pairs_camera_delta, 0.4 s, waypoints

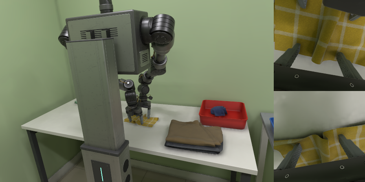R 46 192 1453, -2 99 15, 84 10 -54, 90. L -5 221 1377, 17 89 43, 84 10 -54, 90. Base. Camera 636, -8 -95 -30

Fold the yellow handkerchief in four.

R: position x=+0 y=+0 z=+0 rotation rx=+0.0 ry=+0.1 rz=+0.0 grip=+20 | L: position x=+0 y=+1 z=+1 rotation rx=+0.0 ry=-0.1 rz=+0.1 grip=+20 | base forward=+0 left=+0 turn_left=+0.0
